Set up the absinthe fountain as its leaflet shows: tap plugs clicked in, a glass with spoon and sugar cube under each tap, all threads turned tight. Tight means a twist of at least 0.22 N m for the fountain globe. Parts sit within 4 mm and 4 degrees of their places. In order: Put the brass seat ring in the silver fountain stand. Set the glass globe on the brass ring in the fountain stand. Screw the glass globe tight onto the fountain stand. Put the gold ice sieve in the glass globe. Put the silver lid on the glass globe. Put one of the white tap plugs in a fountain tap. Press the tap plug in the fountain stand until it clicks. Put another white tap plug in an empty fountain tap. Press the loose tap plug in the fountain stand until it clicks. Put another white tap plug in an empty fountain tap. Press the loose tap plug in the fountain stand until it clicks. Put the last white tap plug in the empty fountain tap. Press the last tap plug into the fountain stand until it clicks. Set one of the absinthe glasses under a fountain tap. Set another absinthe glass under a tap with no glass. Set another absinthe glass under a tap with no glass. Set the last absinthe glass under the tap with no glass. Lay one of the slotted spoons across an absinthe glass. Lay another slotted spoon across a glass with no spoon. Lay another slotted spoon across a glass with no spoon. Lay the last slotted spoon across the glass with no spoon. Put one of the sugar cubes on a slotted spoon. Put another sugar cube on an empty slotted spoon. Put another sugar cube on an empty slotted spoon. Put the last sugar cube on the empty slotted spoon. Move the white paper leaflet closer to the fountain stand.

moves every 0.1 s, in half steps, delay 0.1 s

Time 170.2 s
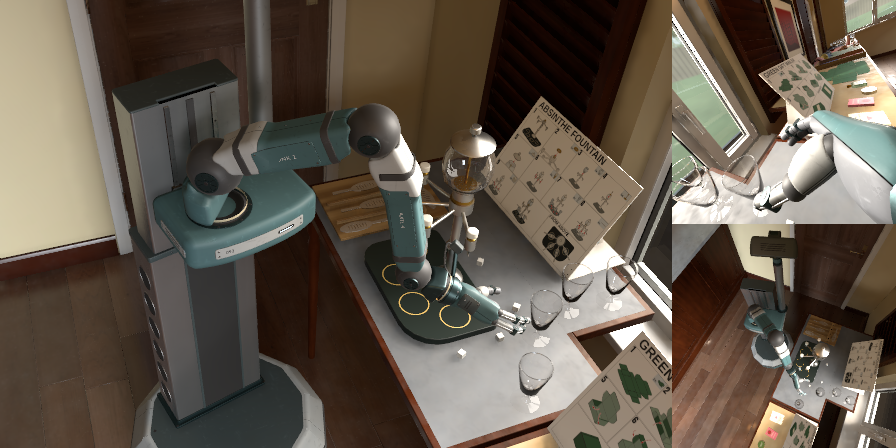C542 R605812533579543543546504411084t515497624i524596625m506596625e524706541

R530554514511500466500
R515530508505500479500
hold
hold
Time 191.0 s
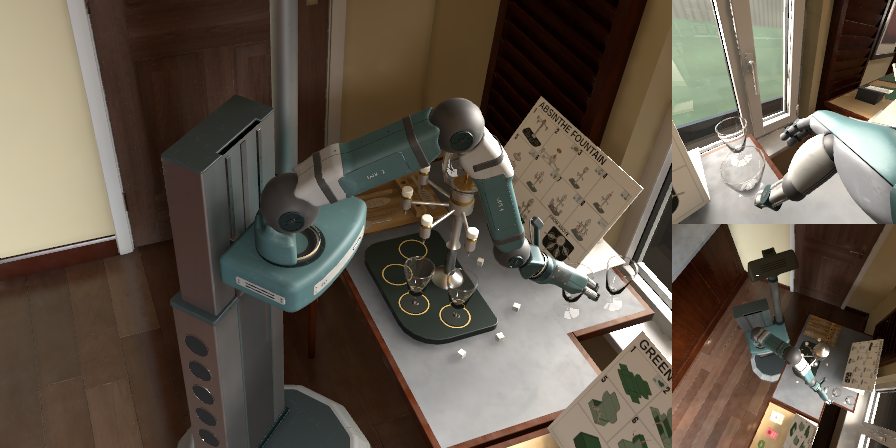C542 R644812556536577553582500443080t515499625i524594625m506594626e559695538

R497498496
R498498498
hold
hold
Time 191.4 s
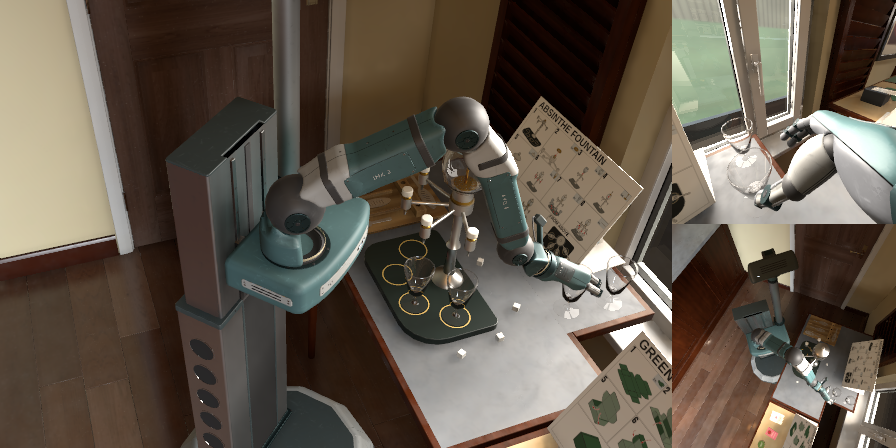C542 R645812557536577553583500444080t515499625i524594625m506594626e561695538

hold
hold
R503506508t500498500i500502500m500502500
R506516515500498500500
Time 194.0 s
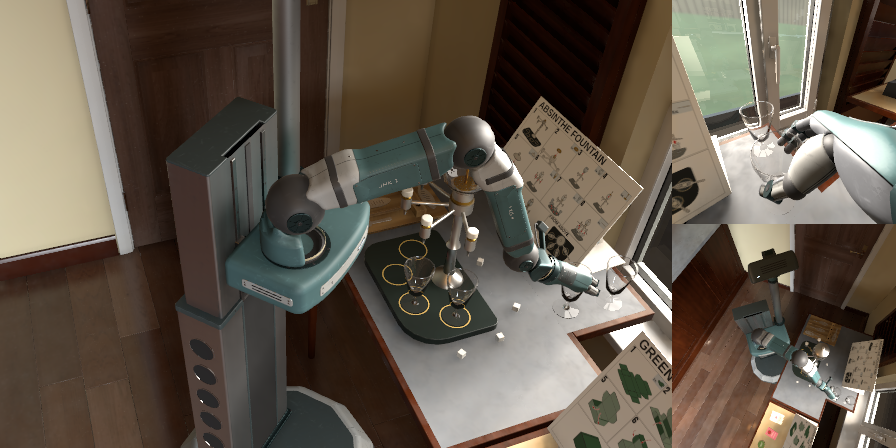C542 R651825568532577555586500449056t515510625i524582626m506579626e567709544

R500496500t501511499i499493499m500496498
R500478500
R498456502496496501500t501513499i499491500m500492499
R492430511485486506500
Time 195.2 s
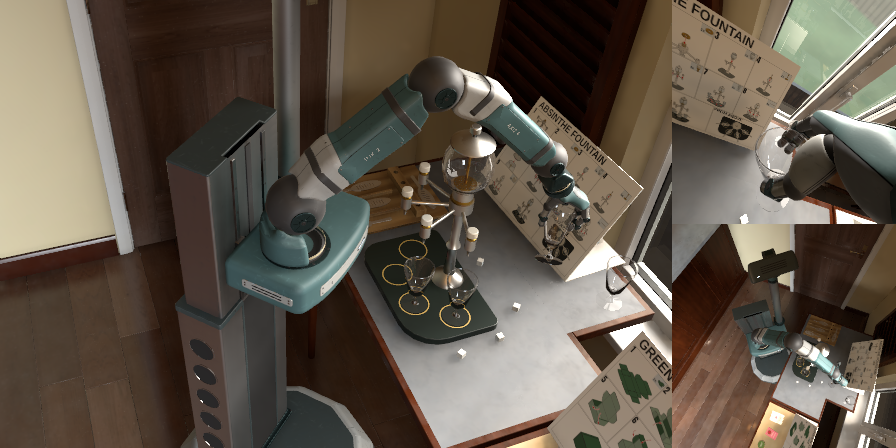C542 R634790583481598505597517517051t516513624i523579626m506578625e549681549

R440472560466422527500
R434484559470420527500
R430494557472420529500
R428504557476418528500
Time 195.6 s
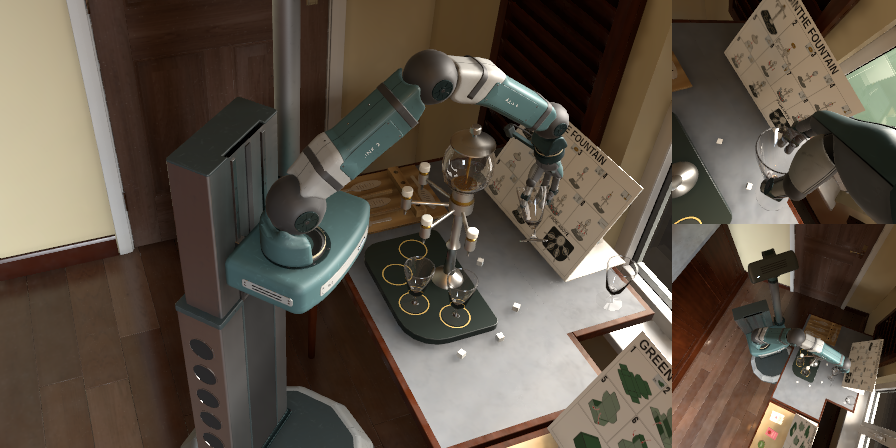C542 R620785594472590466567544560050t516513624i523579626m506578625e547682557

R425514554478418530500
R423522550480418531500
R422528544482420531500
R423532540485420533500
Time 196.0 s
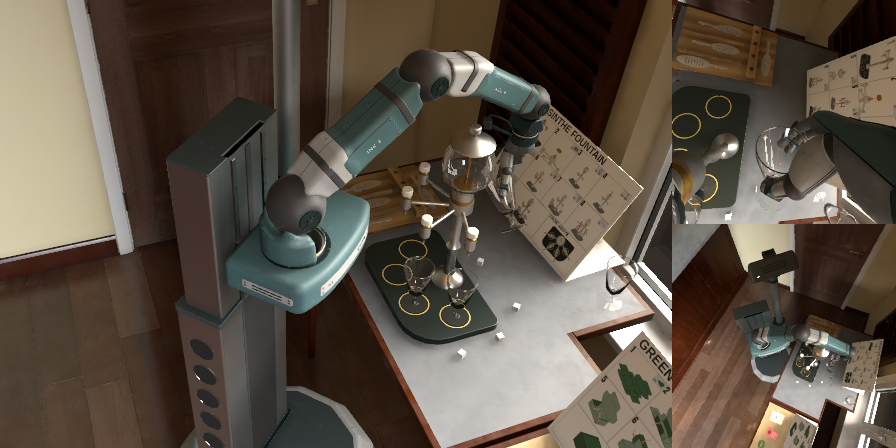C542 R604788604484577438512564576050t516513624i523579626m506578625e547688568

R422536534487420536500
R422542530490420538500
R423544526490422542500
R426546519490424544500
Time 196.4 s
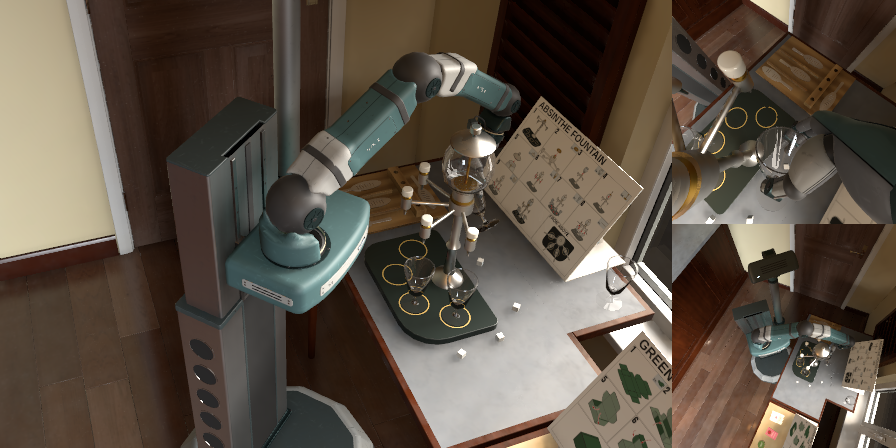C542 R588796611506570428451565558050t516513624i523579626m506578625e544697579

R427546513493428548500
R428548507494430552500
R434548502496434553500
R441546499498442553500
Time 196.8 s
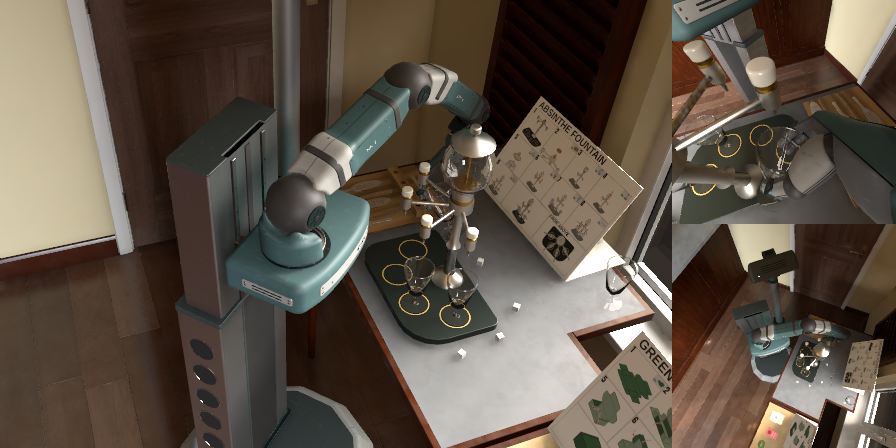C542 R572806613519571432409539515050t515513624i523579626m506578625e541708590

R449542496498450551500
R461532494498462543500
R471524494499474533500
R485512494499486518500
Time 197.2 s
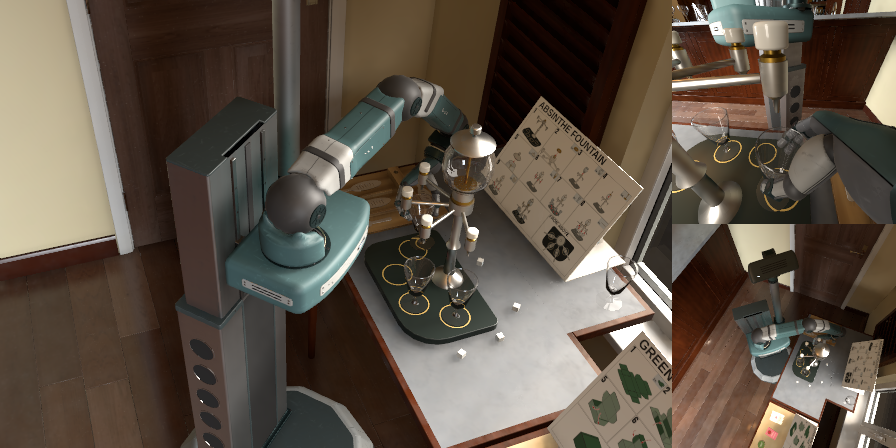C542 R561815613516576437402505482050t515513624i523579626m506578625e538720597

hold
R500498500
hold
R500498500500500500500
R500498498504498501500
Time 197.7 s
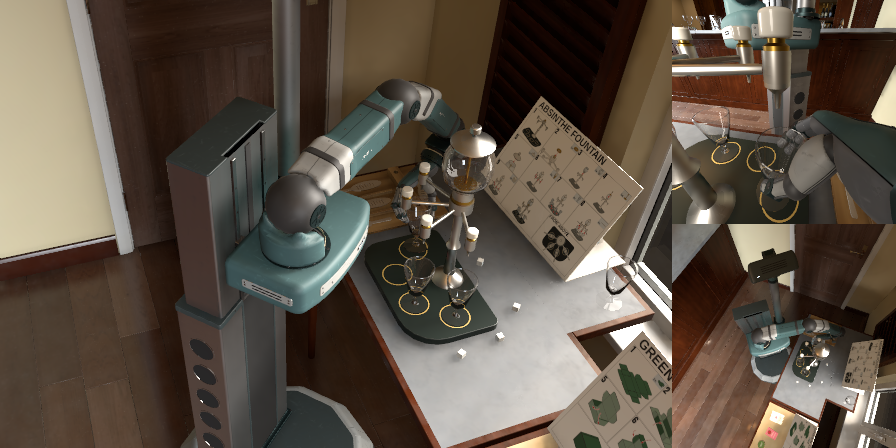C542 R560816612514577437403500478050t515513624i523579626m506578625e538723598

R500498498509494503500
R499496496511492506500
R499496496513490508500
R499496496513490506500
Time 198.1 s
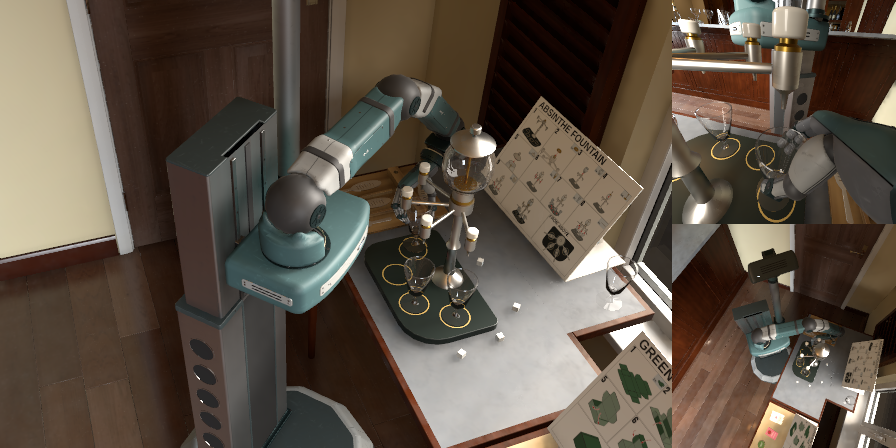C542 R560816612515581443404498473050t515513624i523579626m506578625e538720597

R500498498511492504500
R500504500t500511499i500494499
R500512500
R500516500
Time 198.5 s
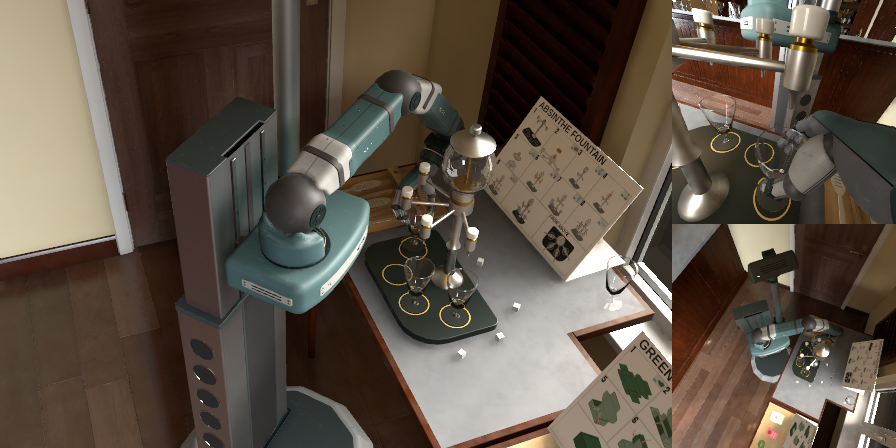C542 R560817612515585449405498468050t515513624i524578625m506578625e538717596

R500516500
R500514498
R500512498
R500508500
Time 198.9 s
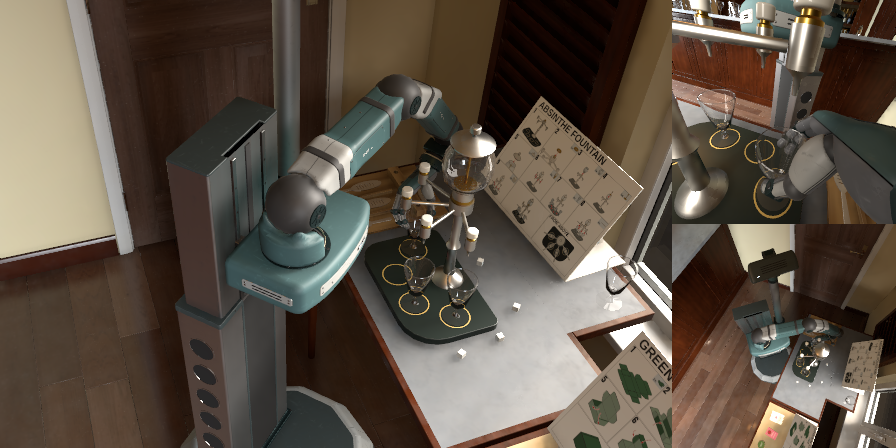C542 R560820612515585449405497468050t515513624i524578625m506578625e538720597

R500506500
R500504500
R500502500
hold
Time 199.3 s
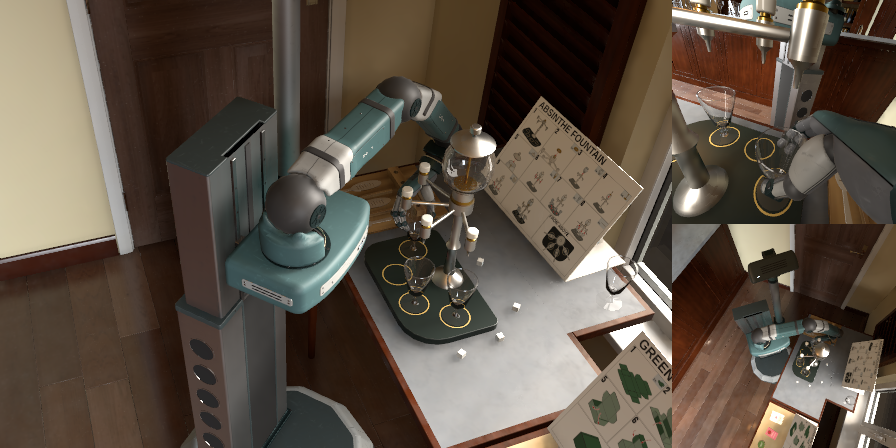C542 R560822612515585449405498468050t515513624i524578625m506578625e538721597

hold
R500500500t501508499i500496499m500496499
Rt500503500i500499500m500499500
Rt500499500i500501500m500501500
Rt500497500i500503500m500503500
Rt500495500i500505500m500505500
Rt500485500i500516500m500516500
Rt500489500i500513500m500513500
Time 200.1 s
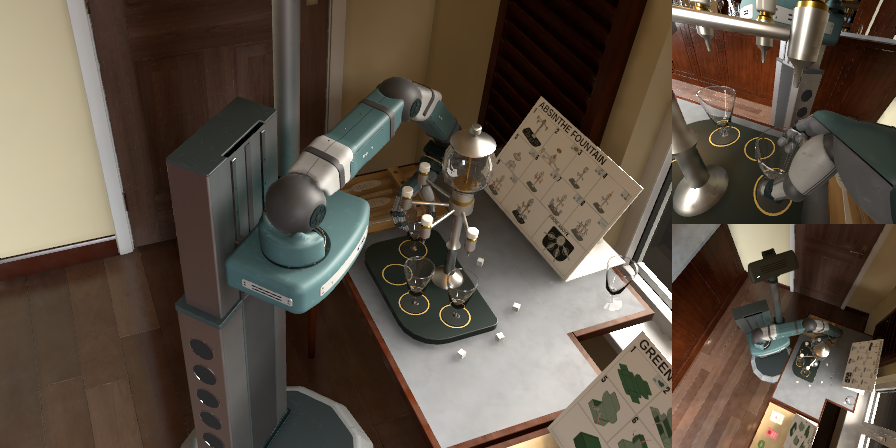C542 R560822612515585449405498468056t515510624i524582625m506581625e538722597

Rt500493500i500508500
Rt500499500
hold
R498498500
R496486511500498500500
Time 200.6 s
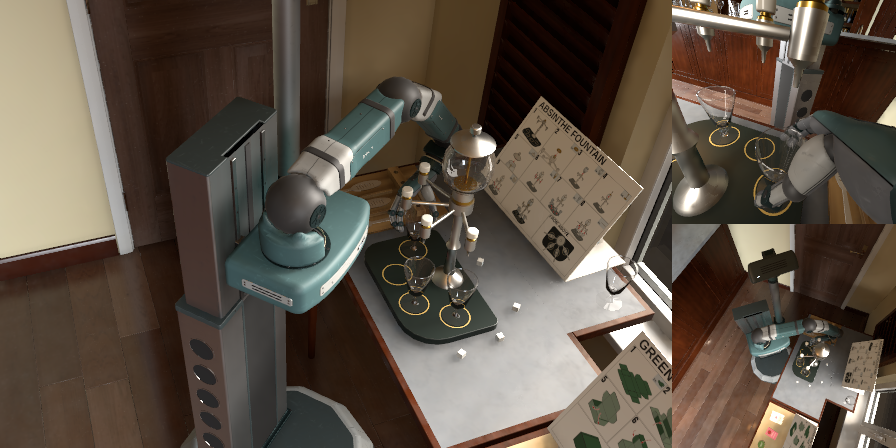C542 R560822612515585449405498468080t515499624i524594625m506594625e538722597

R493470523500494500500
R491456536500492500500
R492450542502492498500
R495454535499496496500
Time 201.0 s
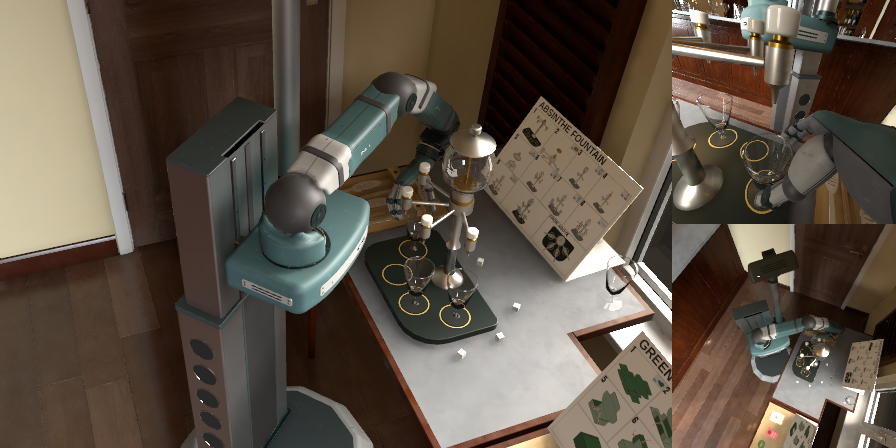C542 R559815618517585450407498464080t515499625i524594625m506594625e536719599

R504460524499502494500
R517462516500512486500
R528458510500524476500
R539456502501536465500
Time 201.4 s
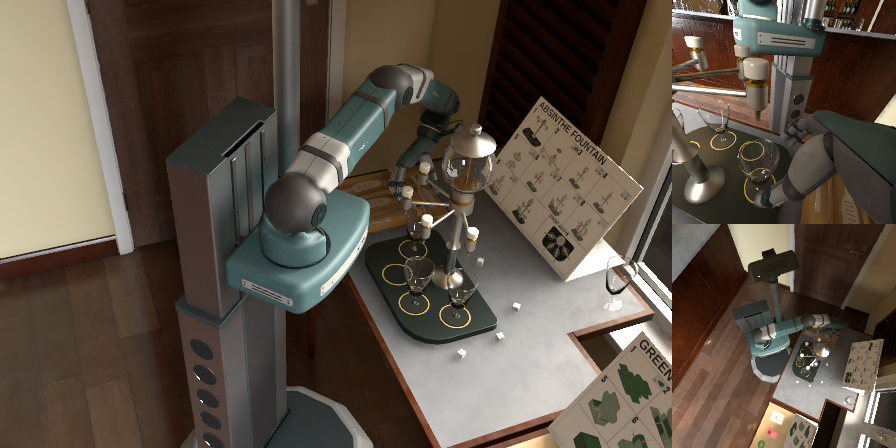C542 R561805623522583449405506469080t515499625i524594625m506594625e533716599

R550456496502546459500
R559458491503556455500
R567460486503564453500
R570466479503568455500
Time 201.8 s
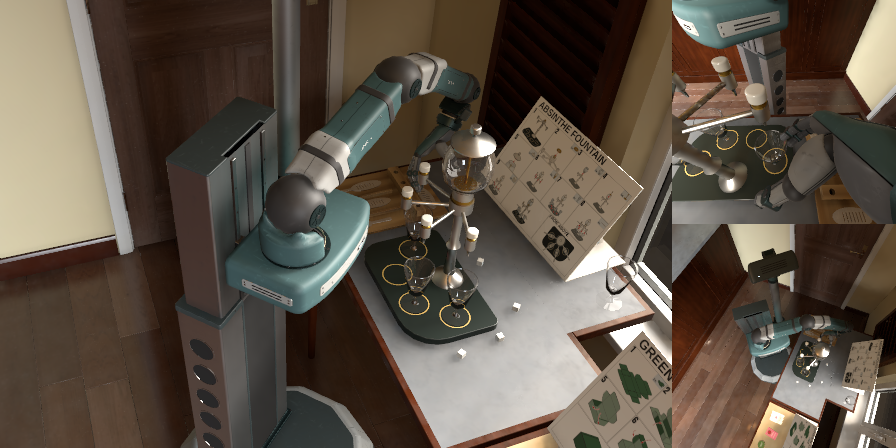C542 R573796622526576441407537506080t515499625i524594625m506594625e537707593

R569472477506570457500
R569478477506570459500
R569482473506572463500
R570486469509574464500
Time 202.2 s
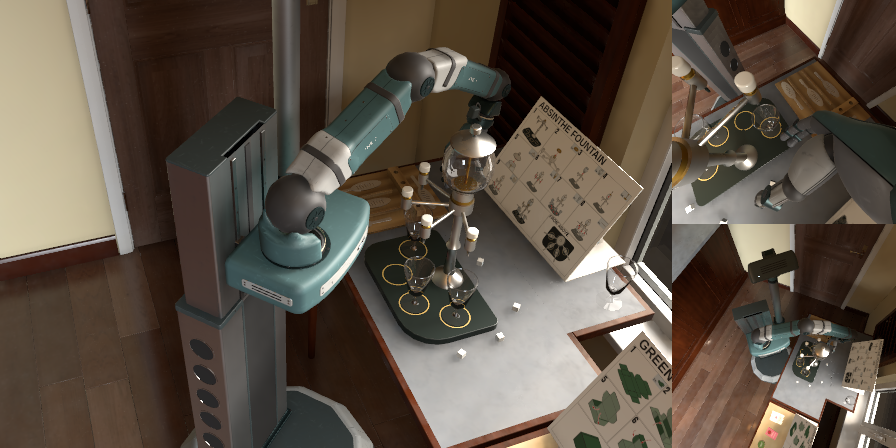C542 R588790617515572432439561551080t515499625i524594625m506594625e542700584

R572490465511576464500
R569494461513576468500
R568500457514574470500
R570506455516576471500
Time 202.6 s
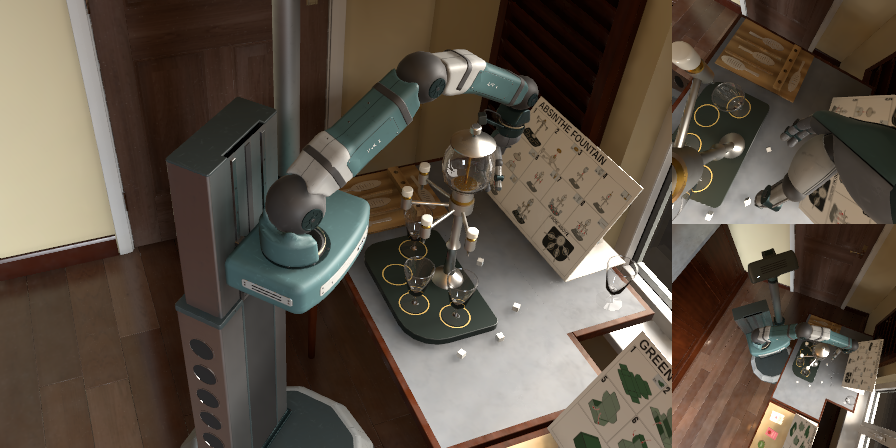C542 R603788609494576435494564576080t515499625i524594625m506594625e546694575

R570510453518576473500
R569514449520576473500
R567516447522574474500
R567520445525574476500
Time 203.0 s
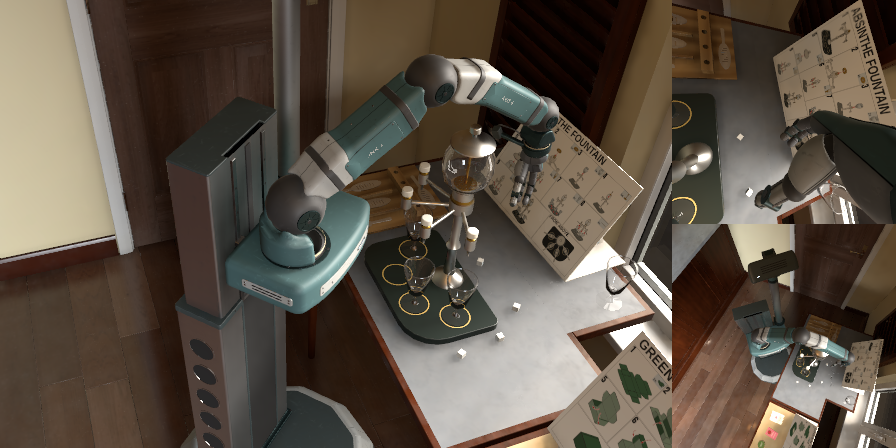C542 R618791600478587455551549571080t515499625i524594626m506594625e549689565

R568524443527574476500
R566526443531572475500
R566528441533572475500
R566530439537572474500
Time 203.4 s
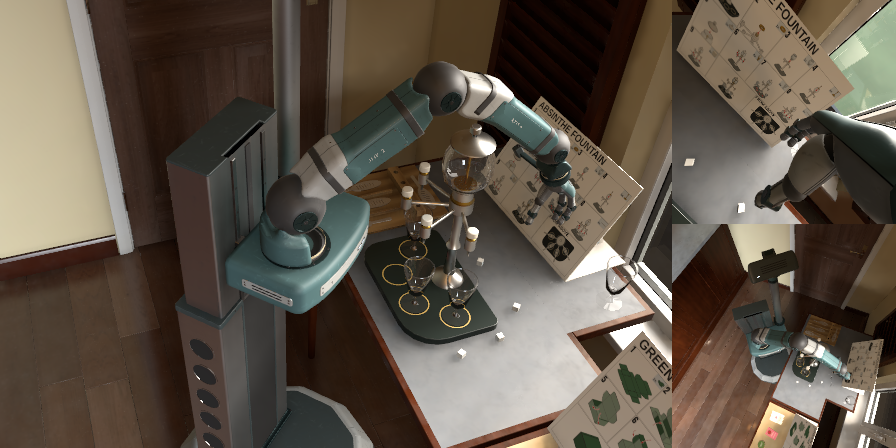C542 R633797589478597489589525538080t515499625i524594626m506594625e552688556

R566534439539570474500
R566536439541566476500
R566538439545564475500
R568538441548562472500
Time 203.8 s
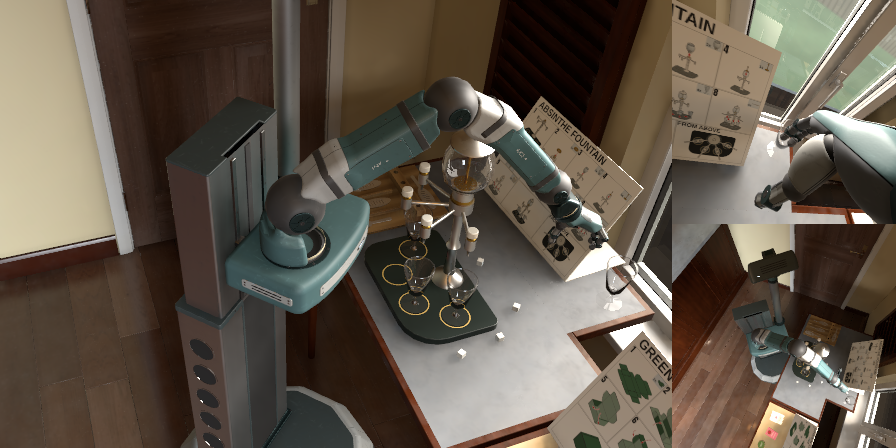C542 R649803578499597526600504491080t515499625i524594626m506594625e557691549

R568540443550558472500
R563540448551552474500
R556536453547544475500
R545530463537532480500
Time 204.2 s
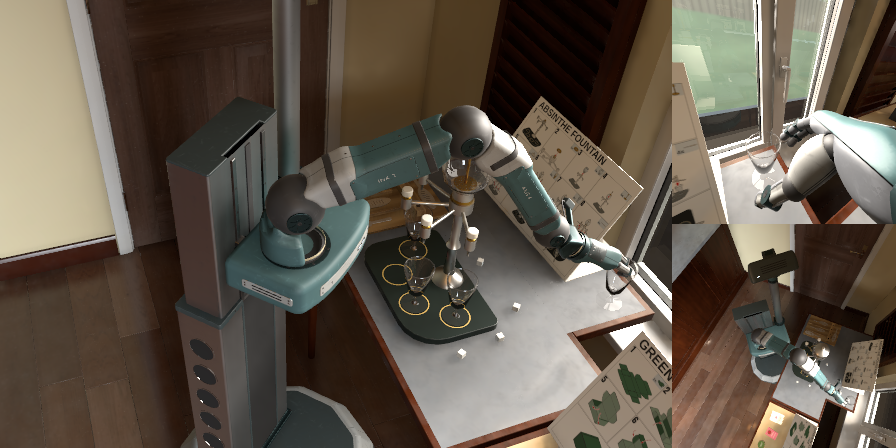C542 R664811568532578553587498450080t515499625i524594626m506594625e565703544

R532522473528522486500
R516512483515512490500
R505506493505504495500
hold
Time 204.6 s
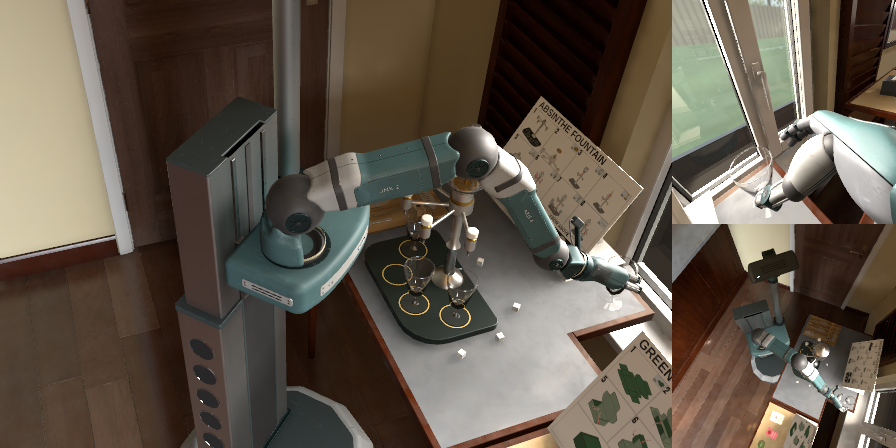C542 R671814564547564561579500439080t515499625i524594626m506594625e569713541

hold
hold
hold
R500500498
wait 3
R505506505t500498500i500502500m500502500
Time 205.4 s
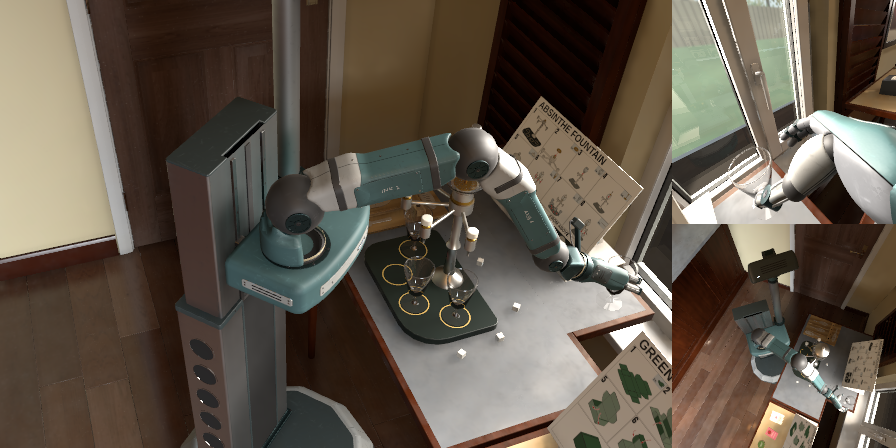C542 R671814564547564561579500438080t515499625i524594626m506594625e569713541

R512514512500498500500
R520526523500496500500
R525532533500496500500
R523532531500496500500
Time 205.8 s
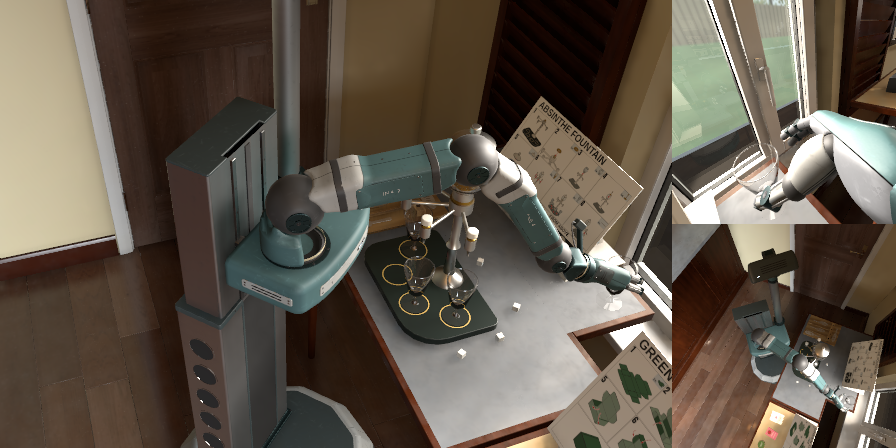C542 R674818568546564561580500440083t515497624i524596626m506596625e570718542

R518526524500496500500
R513518516
R510512511
R507510509
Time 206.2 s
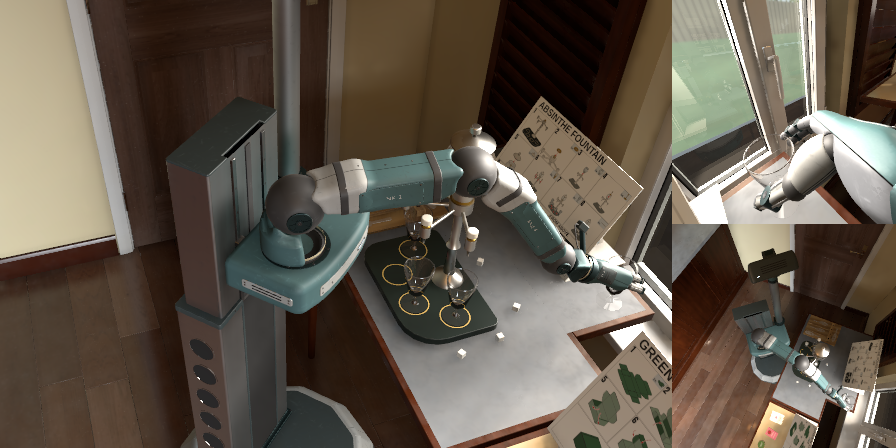C542 R678823573544564562581500442084t515497624i524596626m506596625e571727545

R505508507500498500500
R503504508
R503504506
hold
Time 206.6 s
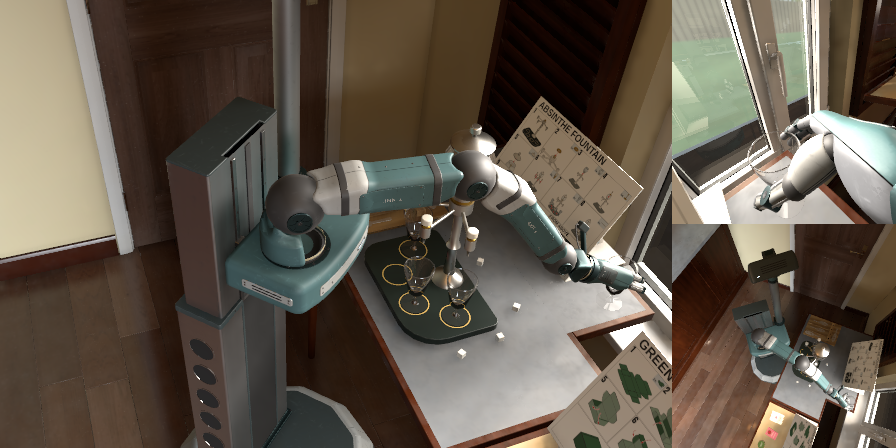C542 R679825575544564563582500443084t515497624i524596626m506596625e571730546

hold
R499500496
hold
Rt500505500i500495500m500494500
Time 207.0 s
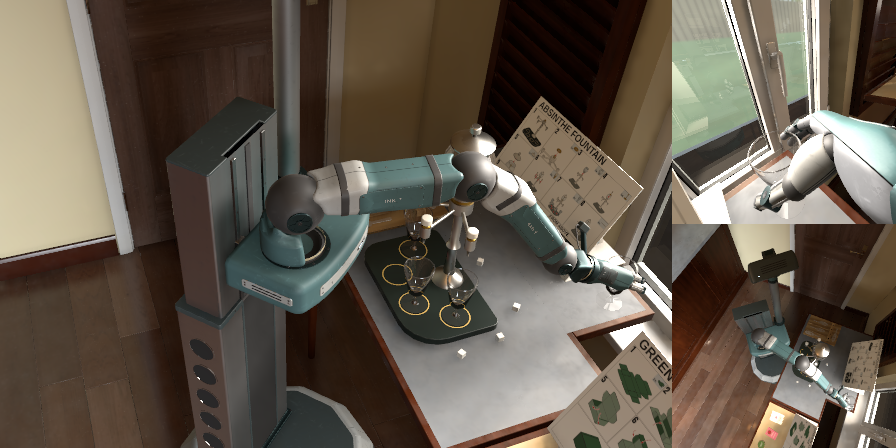C542 R679825575544564563582500442084t515497624i524596626m506596625e571730546

Rt500511500i500489500m500488500
Rt500511500i500489500m500488500
Rt500511500i500489500m500488500
Rt500510500i500489500m500488500
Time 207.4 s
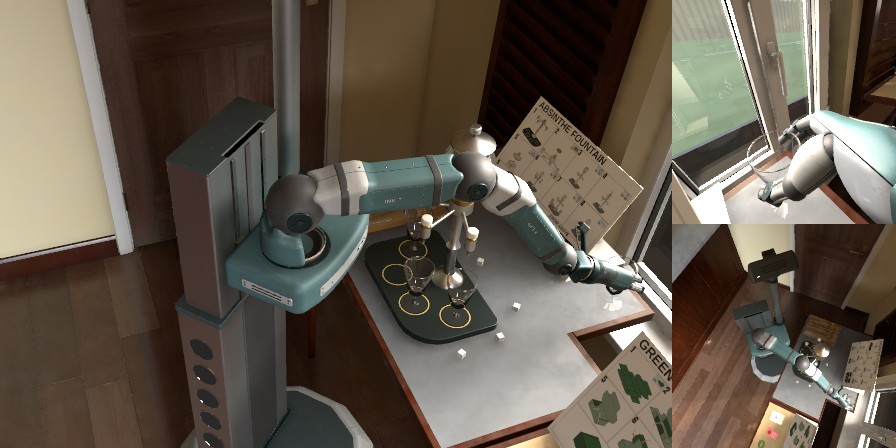C542 R679825575544564563582500442062t515507625i524585626m506584625e571730546

Rt500510500i500489500m500490500
Rt500502500i499499500m500501500
Rt501509499i499499499m500500499
R500496500t501514499i499496499m500498499
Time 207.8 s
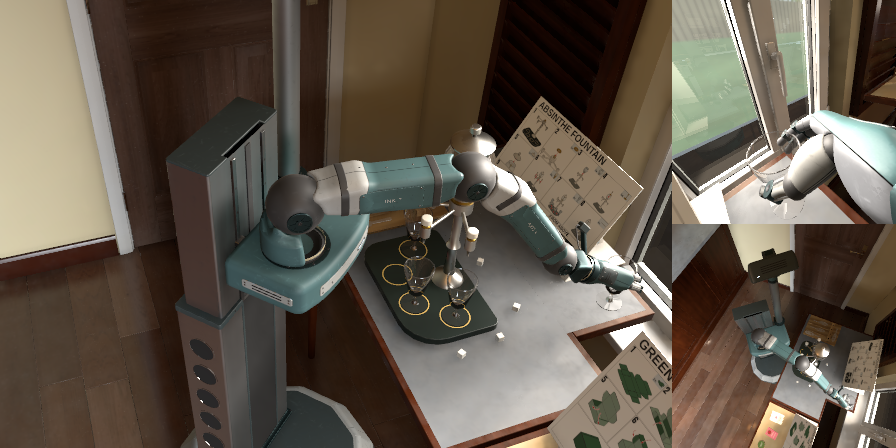C542 R679825575544564563582500442056t515509625i524582626m506579626e571730545

R498482502t501512499m500496499
R498464500t501513499i499490500m500492499
R493456491t502513499
R483456484500502500500
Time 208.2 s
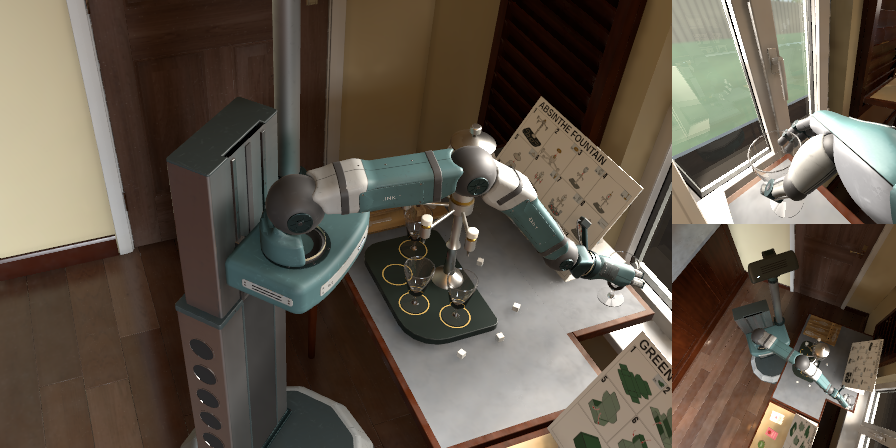C542 R679820575544564563582500442054t514511624i524582626m506579625e571727546

R470462474500502500500
R456468464500504500500
R440476448500506500500
R423482433500510500500
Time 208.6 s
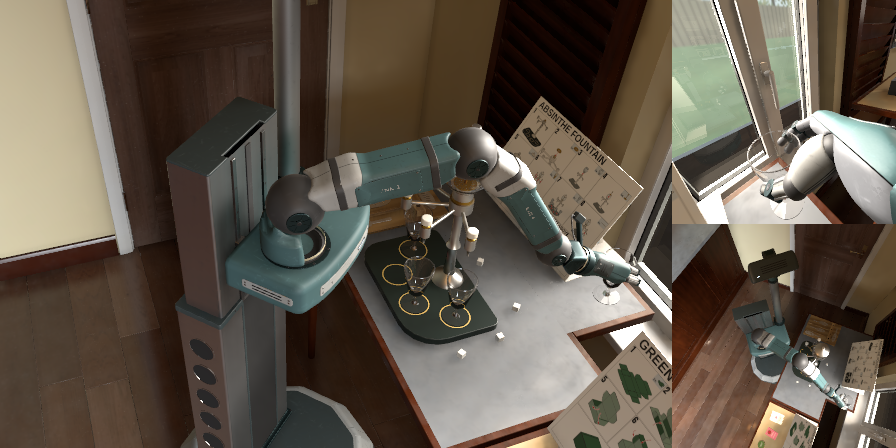C542 R671813567546564561580500440054t515511625i524581626m506579626e569714543

R411486422500512500500
R405490417500512500500
R403494418500514502500
R403494418500514502500
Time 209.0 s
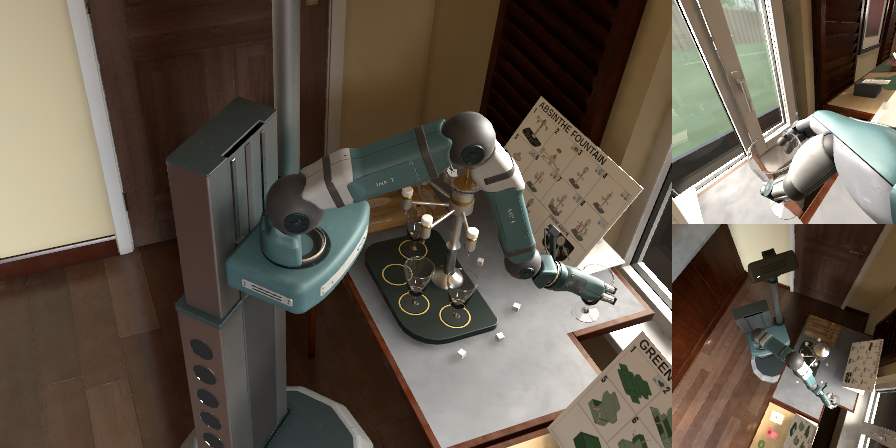C542 R652810550552564557574500433054t515511625i523581626m506579626e565701536

R403494418500516500500
R402494416500516500500
R411496422500516500500
R421496431500516500500
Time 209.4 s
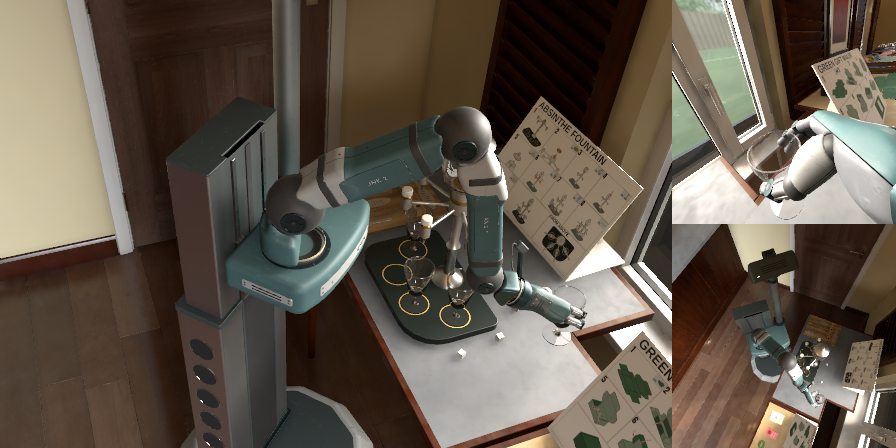C542 R632809531558564550566500425054t515511625i523581626m506579626e560693527

R437498445500514502500
R453498459500510502500
R474498478
R493500493500502500500
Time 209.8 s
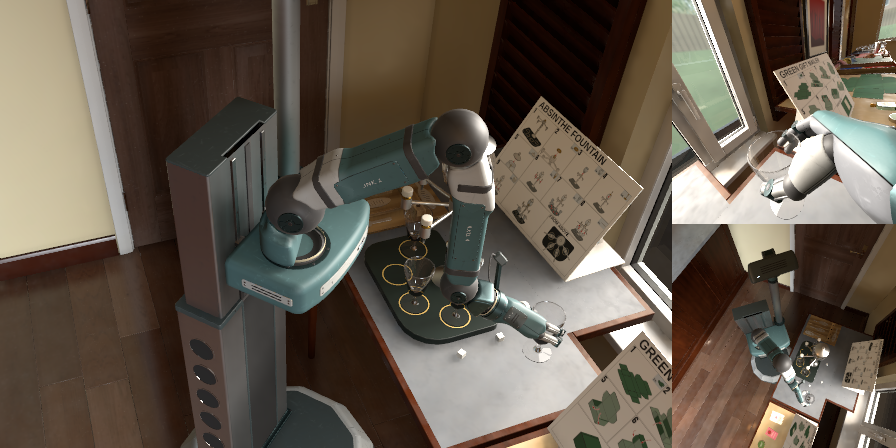C542 R619808520562564545559500419054t515511625i523581626m506579626e557689520

R500500498
hold
B500500499
B498500497
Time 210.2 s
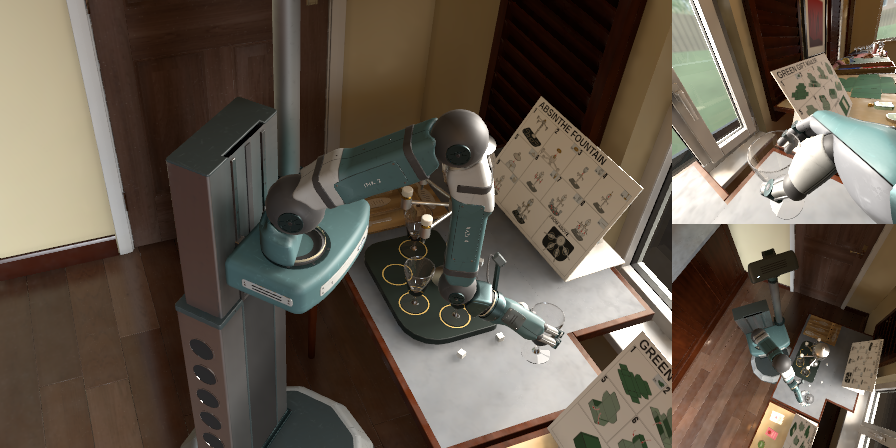C542 R619808520562564545559500419054t515511625i523581626m506579626e557689520

B494500492
B488500488
B483500485
R498498502 B478500483
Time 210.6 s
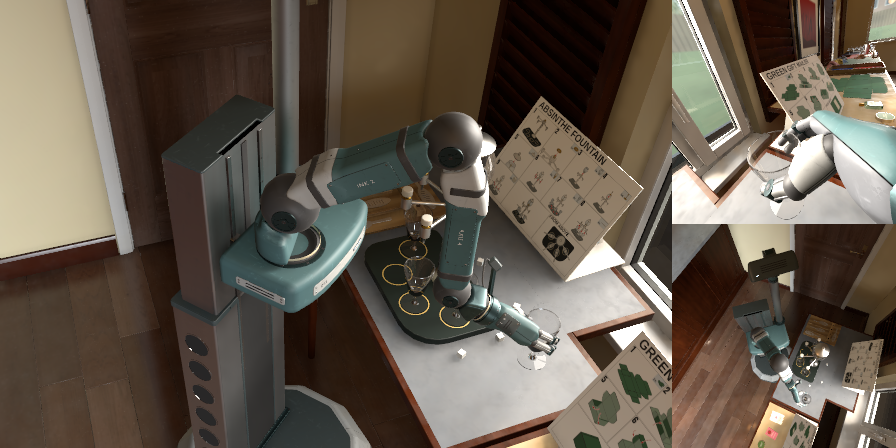C542 R615808515564564542555500416054t515511625i523581626m506579626e554689518

B473500479
B469500475
R498498498 B465500470
B460500464
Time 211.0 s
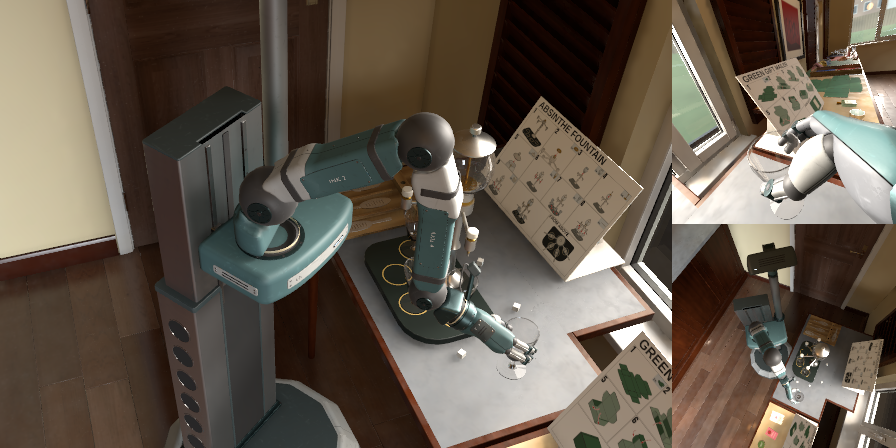C542 R602808508568564536547500412054t515511625i523581626m506579626e542689517

B456500458
B452501452
B448501446
B444502441
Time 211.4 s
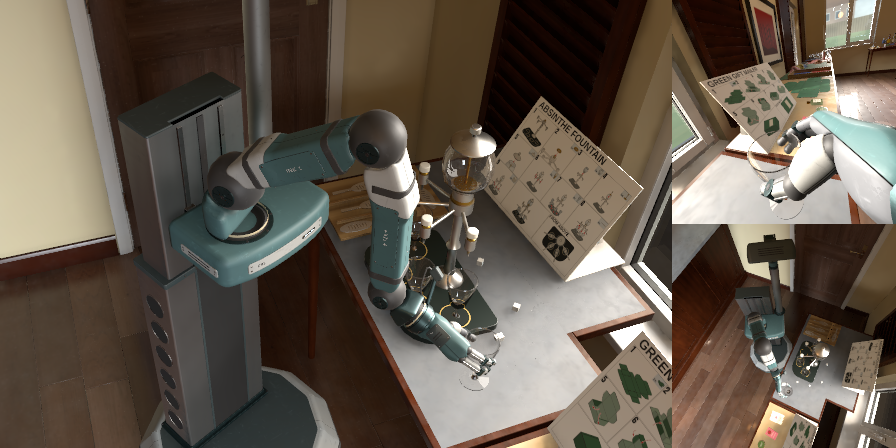C542 R579808501572564526533500406054t515511625i523581626m506579626e523689518

R498498500 B442502437
Ri500492499 B439502433
B436503429
R498498500 B434504424
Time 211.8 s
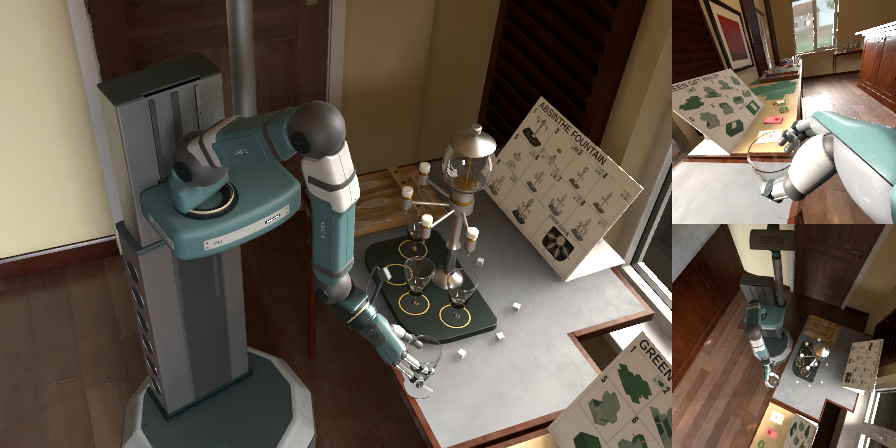C542 R548808495576564511514500401054t515511625i524581626m506579626e497689524

B432504423
B430504422
B429505420
B428505418
